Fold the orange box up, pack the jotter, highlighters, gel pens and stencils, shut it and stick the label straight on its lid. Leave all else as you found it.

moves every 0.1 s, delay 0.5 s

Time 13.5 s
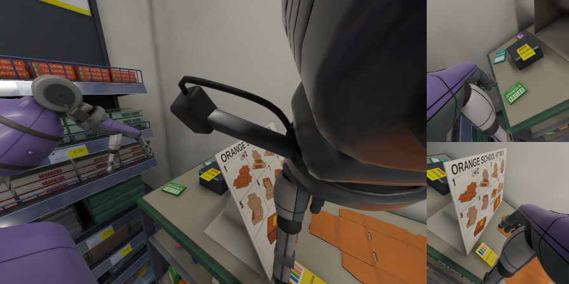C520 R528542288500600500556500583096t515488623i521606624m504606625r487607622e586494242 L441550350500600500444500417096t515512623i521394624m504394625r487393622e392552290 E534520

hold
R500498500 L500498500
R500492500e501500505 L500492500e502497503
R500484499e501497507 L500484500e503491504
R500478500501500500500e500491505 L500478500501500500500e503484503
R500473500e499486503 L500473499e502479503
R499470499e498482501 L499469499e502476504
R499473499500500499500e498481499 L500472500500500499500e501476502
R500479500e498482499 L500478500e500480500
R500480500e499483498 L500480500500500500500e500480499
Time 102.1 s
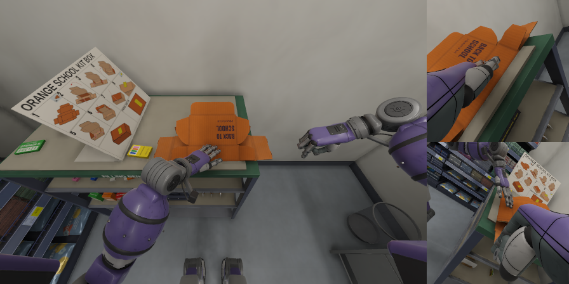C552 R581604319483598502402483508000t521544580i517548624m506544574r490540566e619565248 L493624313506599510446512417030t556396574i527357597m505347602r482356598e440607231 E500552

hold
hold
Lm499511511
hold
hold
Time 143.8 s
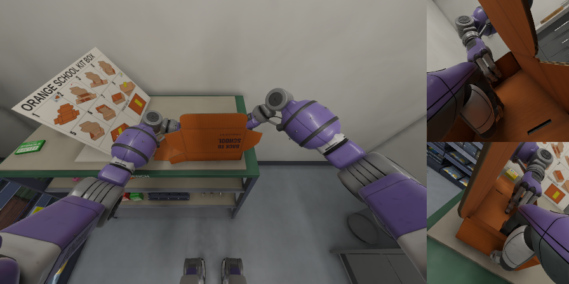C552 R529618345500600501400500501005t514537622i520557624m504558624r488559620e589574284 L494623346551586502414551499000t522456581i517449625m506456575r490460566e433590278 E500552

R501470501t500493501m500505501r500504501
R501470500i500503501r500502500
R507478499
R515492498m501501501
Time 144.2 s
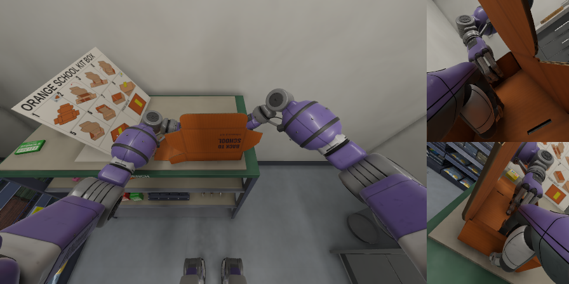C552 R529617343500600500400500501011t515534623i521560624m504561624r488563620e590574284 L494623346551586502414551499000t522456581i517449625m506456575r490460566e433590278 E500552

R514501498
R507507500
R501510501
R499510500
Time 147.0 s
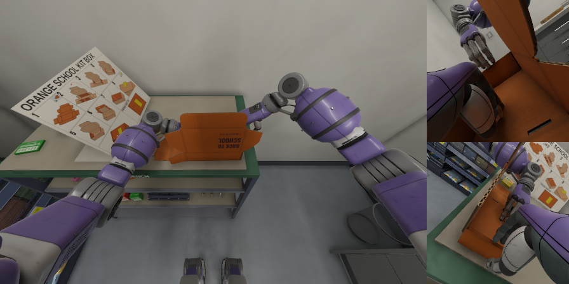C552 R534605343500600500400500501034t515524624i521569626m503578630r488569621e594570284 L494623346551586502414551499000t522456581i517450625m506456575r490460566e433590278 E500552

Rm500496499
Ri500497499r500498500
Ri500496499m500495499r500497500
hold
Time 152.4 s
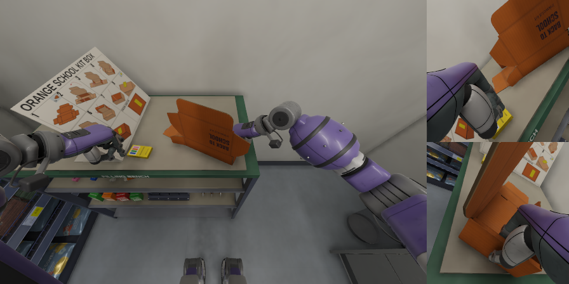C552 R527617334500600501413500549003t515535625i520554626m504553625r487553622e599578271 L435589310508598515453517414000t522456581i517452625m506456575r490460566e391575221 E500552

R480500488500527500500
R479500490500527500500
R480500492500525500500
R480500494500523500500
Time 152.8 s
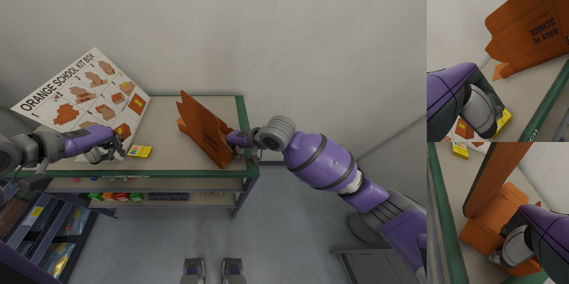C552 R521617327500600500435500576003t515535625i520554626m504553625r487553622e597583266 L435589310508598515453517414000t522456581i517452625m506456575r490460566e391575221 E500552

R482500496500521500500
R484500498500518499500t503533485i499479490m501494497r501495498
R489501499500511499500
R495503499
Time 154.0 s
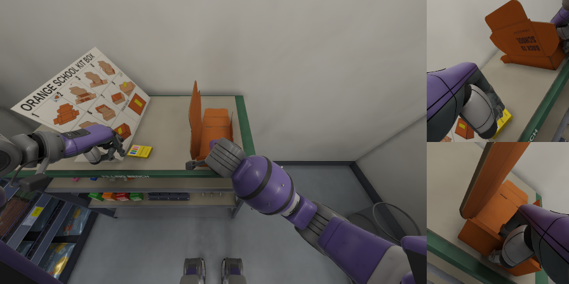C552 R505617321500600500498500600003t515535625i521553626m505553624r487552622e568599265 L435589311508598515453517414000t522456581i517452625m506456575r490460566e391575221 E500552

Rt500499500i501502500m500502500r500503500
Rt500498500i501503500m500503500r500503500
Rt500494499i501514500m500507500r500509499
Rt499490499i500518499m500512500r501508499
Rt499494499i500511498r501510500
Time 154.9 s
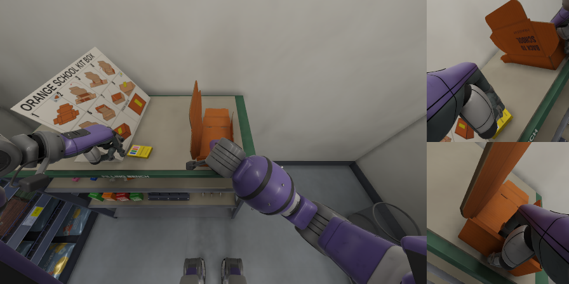C552 R505618321500600500498500600017t516529625i521562627m505559625r487559621e568599265 L435589310508598515453517414000t522456581i517452625m506456575r490460566e392575221 E500552

R500492500
R500484500
R500476500
R501469501500497500500e496491517
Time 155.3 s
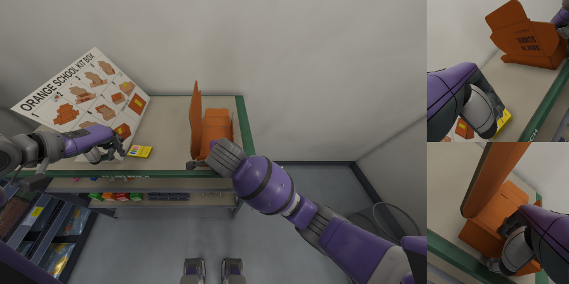C552 R505618321500600500498500600029t515525624i521570625m505568625r487568621e568599265 L435589310508598515453517414000t522456581i517452625m506456575r490460566e392575221 E500552

R503462505500490500500e502486523
R506466510500482500500
R509481515500474500500
R511495518500468500500
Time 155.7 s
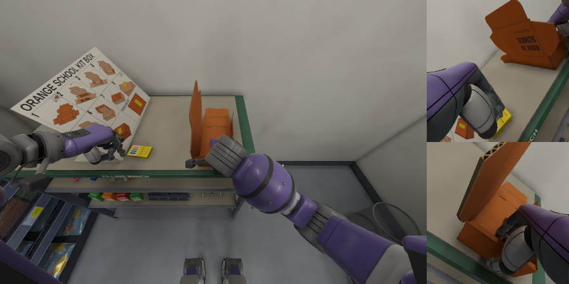C552 R505613321500600500498500600028t515525624i521569625m504568625r487569621e566598267 L435589310508598515453517414000t522456581i517452625m506456575r490460566e392575221 E500552

R512502519500467500500
R512502520500466500500
R511503519500466500500
R511502520500466501500
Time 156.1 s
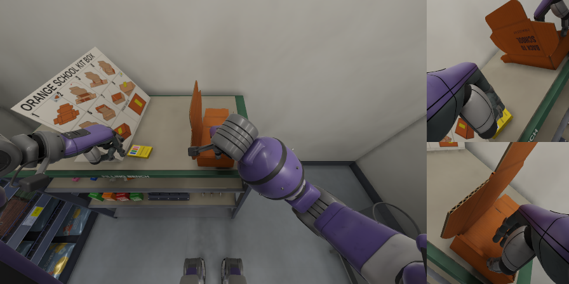C552 R507601323500600500484500599028t515525624i521568625m504568625r487569621e568594274 L435589310508598515453517414000t522456581i517452625m506456575r490460566e392575221 E500552

R512502520500466501500
R512502519500466500500
R511503518500466500500
R510502519500466500500
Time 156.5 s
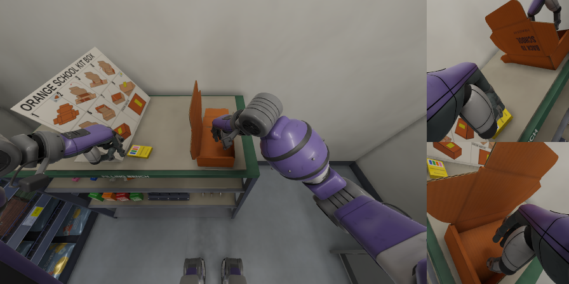C552 R512600331501600500437500578028t515525624i521568625m504568625r487569621e582586277 L435589310508598515453517414000t522456581i517452625m506456575r490460566e391575221 E500552

R510502519500466500500
R509501516500470500500
R505501508500483500500
L500500500
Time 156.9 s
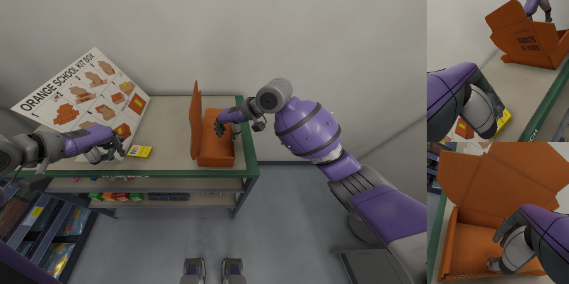C552 R516600338500600500410500544028t515525624i521568625m504568625r487569621e585580281 L435589310508598515453517414000t522456581i517452625m506456575r490460566e391575221 E500552

hold
hold
R504512496500505500500
R507523493500509500500
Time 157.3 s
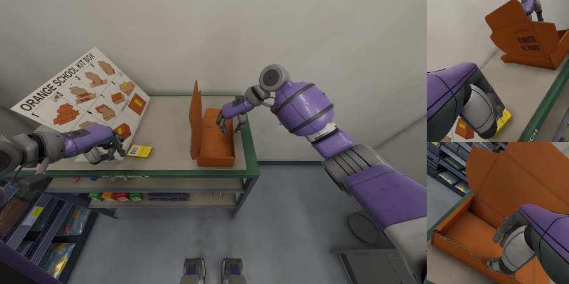C552 R520601346500600500400500499028t515525624i521568625m504568625r487569621e581573290 L435589310508598515453517414000t522456581i517452625m506456575r490460566e392575221 E500552

R506527493500508500500
R503521497
R500517499
R500513500
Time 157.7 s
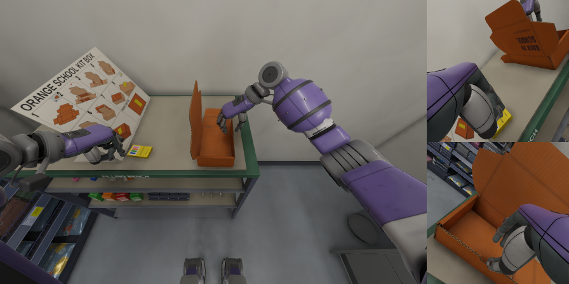C552 R520601346500600500400500494028t515525624i521568625m504568625r487569621e580572291 L435589311508598515453517414000t522456581i517452625m506456575r490460566e391575221 E500552

R500508500
hold
hold
hold
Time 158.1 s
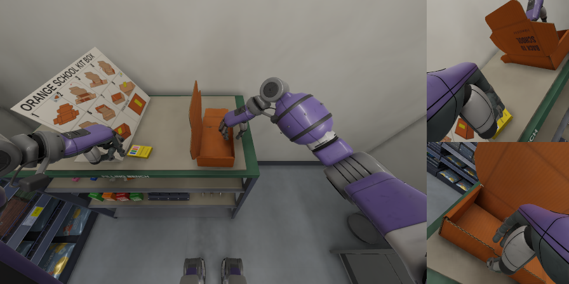C552 R522610344500600500400500503028t515525624i521568625m504568625r487569621e583577286 L435589311508598515453517414000t522456581i517452625m506456575r490460566e391575221 E500552

hold
hold
R500499500
hold
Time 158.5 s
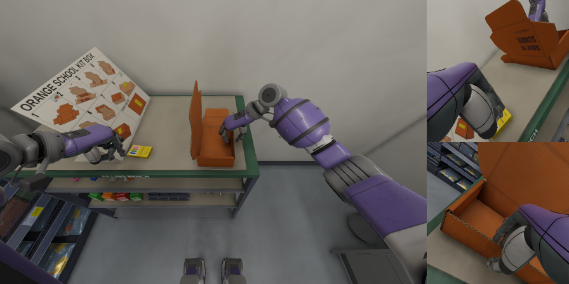C552 R522614344500600500400500503028t515525624i521568625m504568625r487569621e583578285 L435589311508598515453517414000t522456581i517452625m506456575r490460566e392575221 E500552

R500499500
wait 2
Rt500502500i500498500m500498500r500498500
Rt500505500i500496500m500496500r500496500
Rm500496500r500496500
Rt500504500i500496500m500496500r500496500
Rt500504500i500496500m500496500r500496500
Ri500496500m500496500r500496500
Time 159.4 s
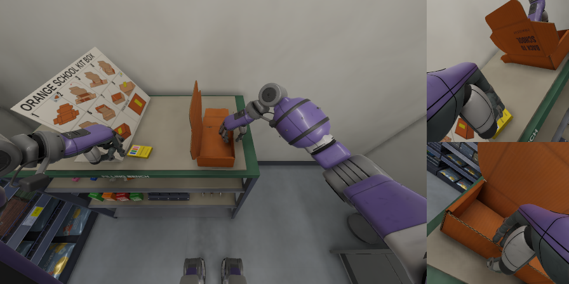C552 R522613344500600500400500503027t515526624i521568625m504568625r487569621e583578285 L435589311508598515453517414000t522456581i517452625m506456575r490460566e391575221 E500552

Rt500504500i500496500m500496500r500496500
Rt500504500i500496500m500496500r500496500
Rt500504500i500496500m500496500r500496500
Rt500504500i500495500m500495500r500496500
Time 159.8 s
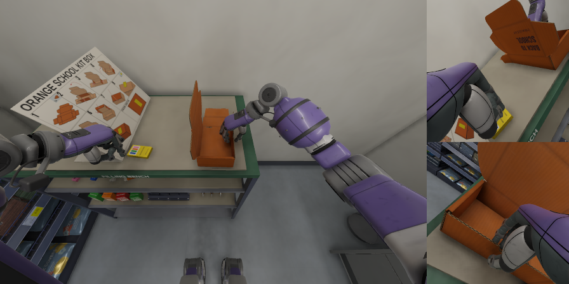C552 R522613344500600500400500503018t515530624i521564625m504564625r487564621e583578285 L435589311508598515453517414000t522456581i517452625m506456575r490460566e391575221 E500552

Rt500504500i500495500m500495500r500496500
Rt500499500i500495500m500495500r500495500
Ri500495500m500495500r500495500
Rt500506498i499498499m500500499r500495500
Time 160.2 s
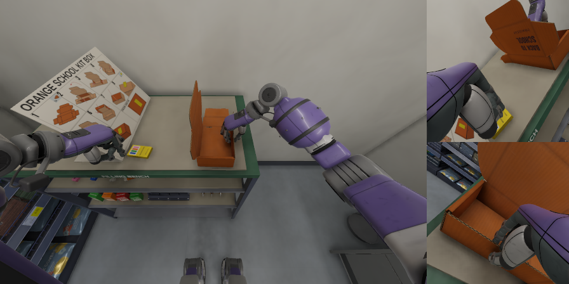C552 R522613344500600500400500503009t515535624i521559625m504559625r487559621e583578285 L435589311508598515453517414000t522456581i517452625m506456575r490460566e391575221 E500552

Rt501515495i499494497m501498498
R500500500t502522492i499491495m501497497
Ri499490495m501495497r501496498
Ri499489495r501495498
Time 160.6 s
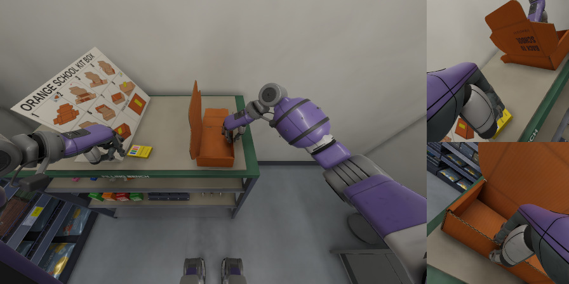C552 R522613344500600500400500503002t515536624i521553626m504553625r487553621e583578285 L435589311508598515453517414000t522456581i517452625m506456575r490460566e392575221 E500552

Rm500495498
hold
hold
R500498500
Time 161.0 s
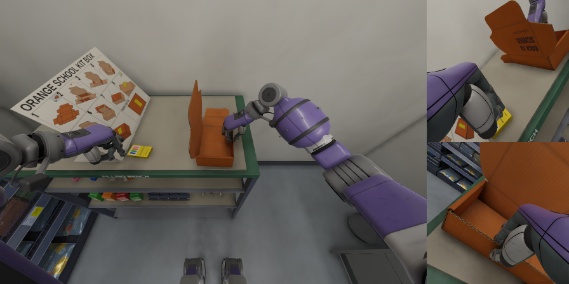C552 R522613344500600500400500503000t515539624i521553625m504553624r487552622e583578285 L435589311508598515453517414000t522456581i517452625m506456575r490460566e391575221 E500552

R499496500500501500500
R497497498500507500500
R494499495500514500500
R492500493500518500500
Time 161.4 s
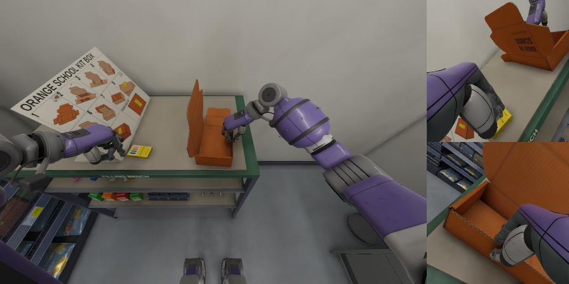C552 R522613344500600500400500503000t515539624i520552625m504552624r487550622e583578285 L435589311508598515453517414000t522456581i517452625m506456575r490460566e391575221 E500552

R491500492500521500500
R489500491500523500500
R488500491500524500500
R487500490500525501500
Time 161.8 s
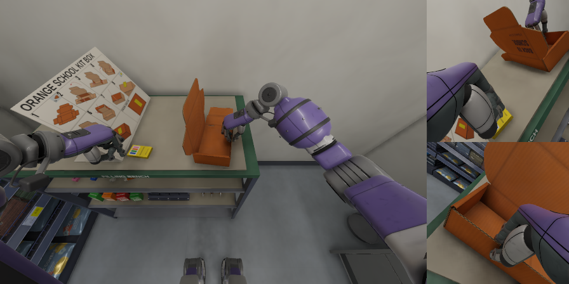C552 R522612344500600500400500509000t515539624i520553625m504552624r487550621e583578284 L435589311508598515453517414000t522456581i517452625m506456575r490460566e392575221 E500552

R486500490500526501500
R486500490500527500500
R485500491500528500500
R485500493500527500500
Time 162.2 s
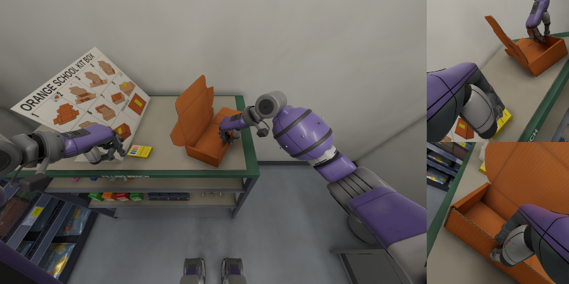C552 R517612340500600500408500539000t516539624i520553625m504552624r487550621e585582279 L435589311508598515453517414000t522456581i517452625m506456575r490460566e391575221 E500552

R485500493500526500500
R486500494500526500500t501519493m500497499r501496498
R486500496500525500500
R486500497500524500500
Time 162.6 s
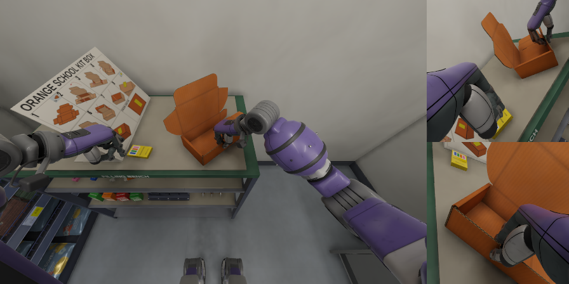C552 R512612336500600500429500570000t516539624i520553625m504552624r487550621e583588274 L435589311508598515453517414000t522456581i517452625m506456575r490460566e391575221 E500552

R488500498500522499500
R489500499500519499500e476502503
R490500499500516500500e484498507
R494502500500510500500e493497506
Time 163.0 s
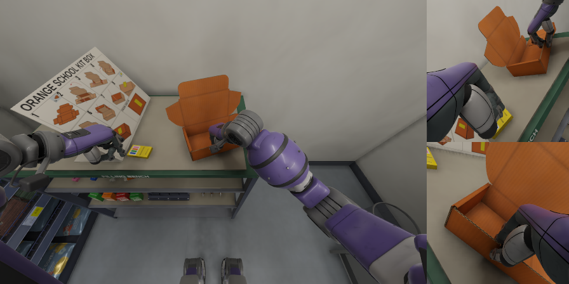C552 R506612334499600500460500592000t516540624i520553625m504552624r487550621e574594272 L435589311508599515453517414000t522456581i517452625m506456575r490460566e391575221 E500552

R498504500
hold
hold
hold
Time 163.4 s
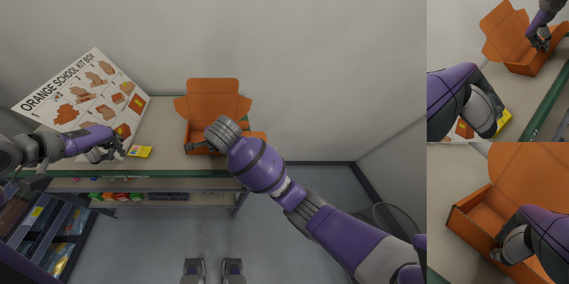C552 R500613333500600500491500600000t516540624i520553625m504552625r488550621e561596272 L435589311508598515453517414000t522456581i517452625m506456575r490460566e392575221 E500552

Rt500514495i500491497m500498499r500497499
Rt500505499i500497499m500499500r500499500
Rt500499500i500501500m500501500r500501500
Rt500499500m500501500r500502500
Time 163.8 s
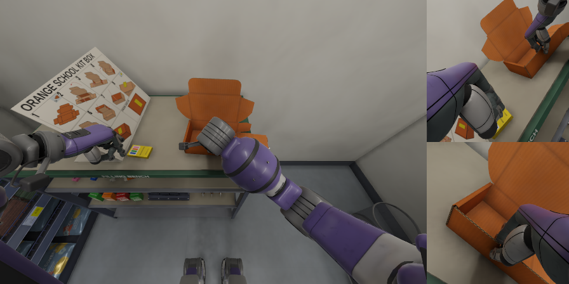C552 R500613333500600500495500600000t516540624i520553625m504552625r488549621e560596273 L435589311508598515453517414000t522456581i517452625m506456575r490460566e392575221 E500552

Rt500498500i500502500m500502500r500502500
Ri500502500m500503500r500503500
Rt500495500i500506500m500507500r500507500
Rt500489500i500511500m500512500r501511500
Rt500487500i500513500m500514500r500514500
Ri501510500
Rr500509500
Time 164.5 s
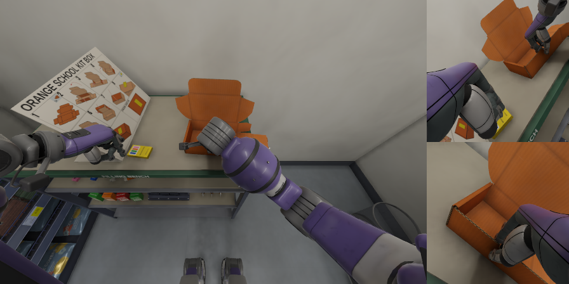C552 R500614333500600500495500600002t516537625i520555625m504553625r487551621e560596273 L435589311508598515453517414000t522456581i517452625m506456575r490460566e392575221 E500552

hold
hold
hold
hold
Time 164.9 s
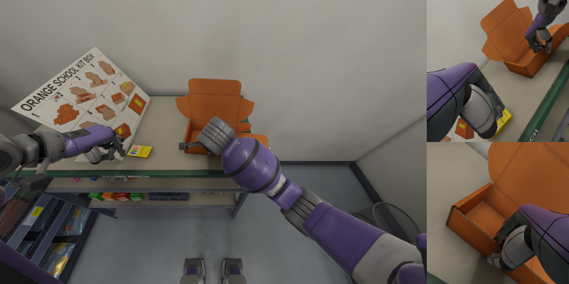C552 R500613333500600500495500600025t516526625i520567625m504567625r488564621e560596273 L435589311508598515453517414000t522456581i517452625m506456575r490460566e392575221 E500552

R500495500
R500488500
R500477500e502489516
R504470501500499500500e511481524
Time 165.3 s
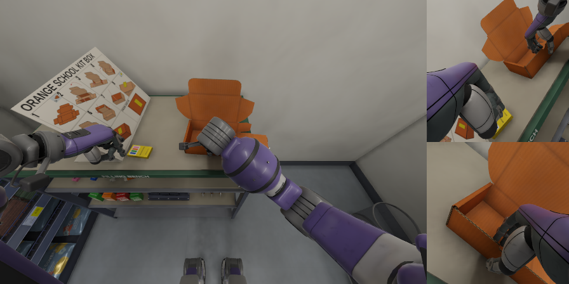C552 R500613333500600500495500600032t515523625i521570625m504570625r488571621e560596273 L435589311508598515453517414000t522456581i517452625m506456575r490460566e392575221 E500552

R524470506502493501500e532481517
R545475508503485502500 L505501503500501500500
R555484504505475504500 L527503514502506499500
R551493497506469505500 L551506527504512498500e499503544
R549499493507465505500 L562508534504515497500e509513558
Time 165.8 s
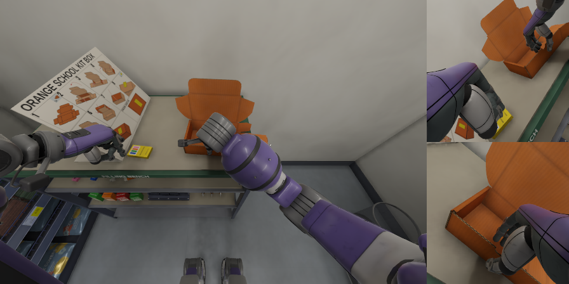C552 R500609333500600500495500600032t515523625i521570625m504570625r488571621e560594276 L435589311508598515453517414000t522456581i517452625m506456575r490460566e392575221 E500552

R547499492507465505500 L563508535504515496500e523522559
R548499492507464506500 L565508535504515496500e534527558
R548499493507465506500 L565507534505515496500e541525553
R547500494507467506500e530472475 L557507530504514497500
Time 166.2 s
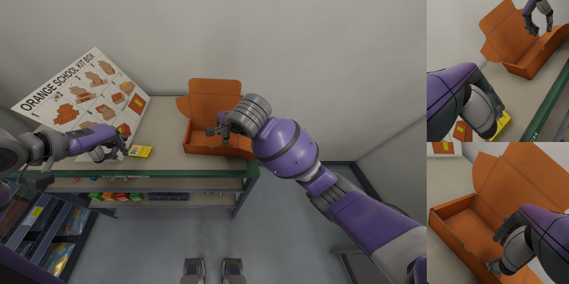C552 R514598335497600504475495597032t515523625i521570625m504570625r488571621e579588277 L439590313510598516450518415000t522456581i517452625m506456575r490460566e391575224 E500552

R543499495506470506500 L548506525503512497500
R527499497504480504500 L529504515502507498500
hold
R501501500
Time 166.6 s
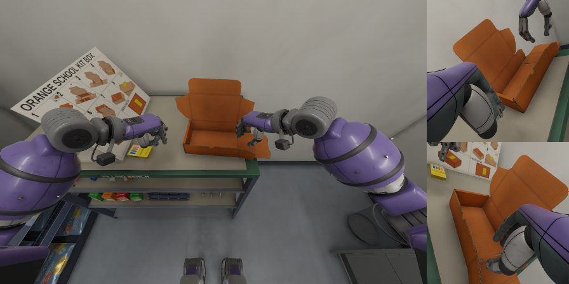C552 R534597332486599510432483571032t515523625i521570625m504570625r488571621e607576260 L466593327518597518434525429000t522456581i517452625m506456575r490460566e399582249 E500552

L499499500
hold
Rt515506500i501511501m500505502r500501500
Rt539524493i502533497m500522504r499513502
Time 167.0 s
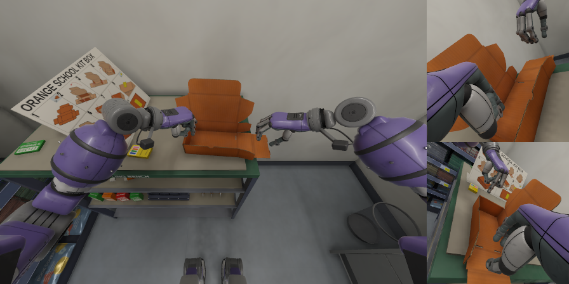C552 R549597330475596511411472536032t515523625i521570625m504570625r488571621e616568253 L485596337524595518425530442000t522456581i517452625m506456575r490460566e412588263 E500552

Rt550544477i504554487m500556496r497539499
Rt537559461i504558474m501569482r496557488
Rt504561454i503537478m501557476r496557476
Rt486543468i502517486m501526484r497537477
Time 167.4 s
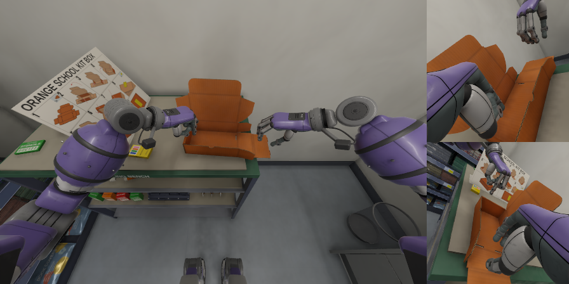C552 R550597330475596510411473536032t515523625i521570625m504570625r488571621e616568254 L485596337524595519425530442000t522456581i517452625m506456575r490460566e412588263 E500552

Rt490520484i501507493m500510491r499511492
Rt495503499i497492508m500496503
Rt498485510i491462524m499461518r501475516
Rt489470514i491430528m500412506r504427511
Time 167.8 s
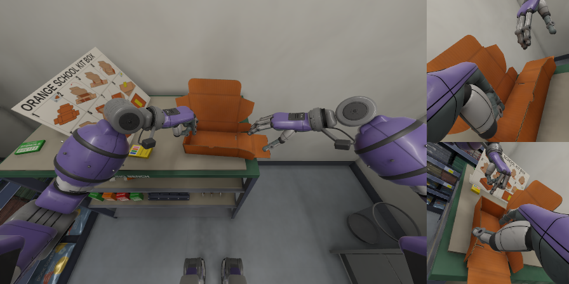C552 R550597330475596510411473536045t567562606i525622615m504621624r485607621e616568254 L485596337524595519425531442000t522456581i517452625m506456575r490460566e412588263 E500552

Rt478458508i495423515m502405470r507406475
Rt469456496i499442501m503436450r506429453
Rt477469494i500471496r504471452
Rt485481494
